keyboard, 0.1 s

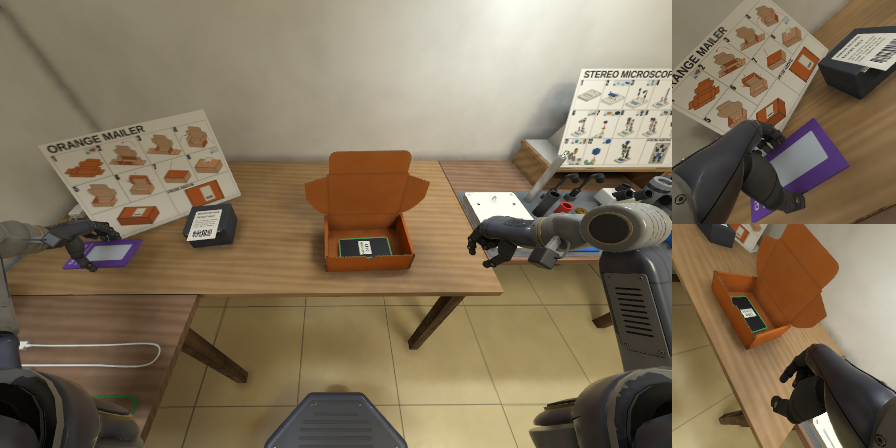R 329 457 311, 0 100 0, -50 0 87, 12, tips 15 28 124, 15 65 125, 6 43 75, -10 40 66, -22 39 60. L -614 523 370, 0 100 3, 0 3 -100, 81, tips 14 1 124, 21 -95 126, 4 -95 125, -12 -90 121, -26 -87 110. Base. Head 0 48. Camera 1361, 0 74 67, 100 0 0

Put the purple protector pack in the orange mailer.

R> x1 L> d13 r15 w1 x15
